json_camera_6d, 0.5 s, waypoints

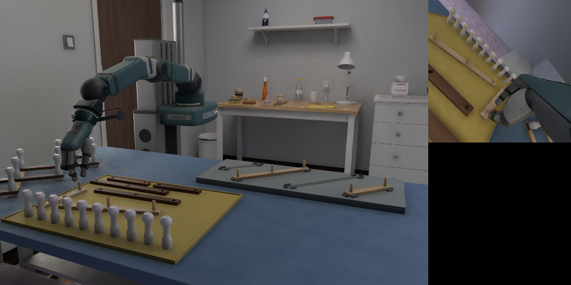R -354 83 955, 1 98 22, -32 21 -93, 8, tips 15 31 124, 15 63 125, 7 44 74. Base. Camera 1127, -1 -98 -22
{"arm": {"position": [-0.354, 0.083, 0.955], "rotation": [0.949, 0.064, -0.310, -0.316, 0.208, -0.926], "gripper": 0.008, "thumb": [0.015, 0.031, 0.124], "index": [0.015, 0.063, 0.125], "middle": [0.007, 0.044, 0.074]}, "base": [0.000, 0.000, 0.000]}

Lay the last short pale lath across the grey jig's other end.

{"arm": {"position": [-0.355, 0.109, 0.960], "rotation": [0.948, 0.065, -0.310, -0.317, 0.208, -0.925], "gripper": 0.008, "thumb": [0.016, 0.030, 0.124], "index": [0.015, 0.063, 0.125], "middle": [0.007, 0.044, 0.075]}, "base": [0.000, 0.000, 0.000]}
